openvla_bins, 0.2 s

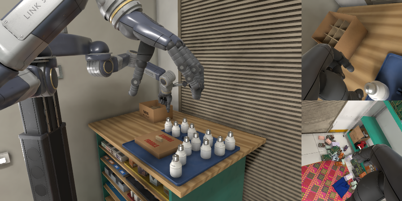R 24 -19 369, 4 97 25, 98 2 -22, 96, tips 15 -12 123, 21 106 124, 4 106 125, -13 107 122, -28 104 102. L 104 52 1221, 3 97 26, 6 26 -97, 23, tips 15 -20 124, 15 -73 126, 6 -43 74, -10 -40 66, -21 -39 60. Base. Camera 510, -4 -97 -25

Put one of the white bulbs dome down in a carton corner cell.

128 128 128 128 128 128 255 128 128 128 128 128 128 128 128 128 128 128 128 128 128 128 130 144 124 127 132 128 62 128 128 128 128 128 128 128 128 128 128 128 128 128 128 128 128 128 128
